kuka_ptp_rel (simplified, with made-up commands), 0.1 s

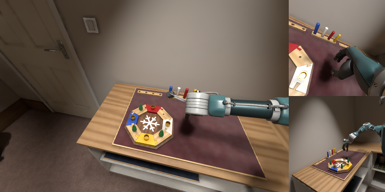R joints 104 55 -117 126 47 -84 109, 499 -208 139, 5 -3 -100, 85 -53 6, 34, tips 15 22 125, 24 71 126, 7 71 126, -10 40 66, -21 40 59. Torso joints 643. Base. Camera 135 0 609, 72 4 -70, 5 -100 0

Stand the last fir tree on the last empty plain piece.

PTP_REL {A1 1.16, A2 2.40, A3 -0.76, A4 -3.05, A5 0.67, A6 3.55, A7 -4.86}
GRIP(34.2)
SET_torso({t1 -2.3})
